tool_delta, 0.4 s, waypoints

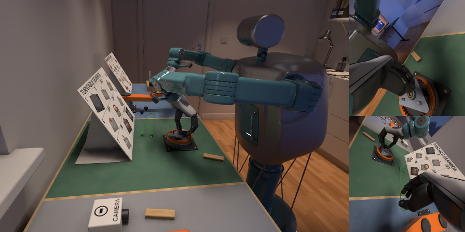R -19 307 1060, 0 100 0, -49 0 -87, 17, tips 15 31 125, 24 62 125, 6 63 125. L 60 372 738, 0 100 0, -97 0 24, 16, tips 17 -31 124, 24 -63 125, 7 -62 125. Base. Camera 440, 2 38 92, 100 -5 0

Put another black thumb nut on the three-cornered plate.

R500500500501500500501t499499499i500500500m500500500 L499499499500500481502t500501500i500499500m500499500 B500500500
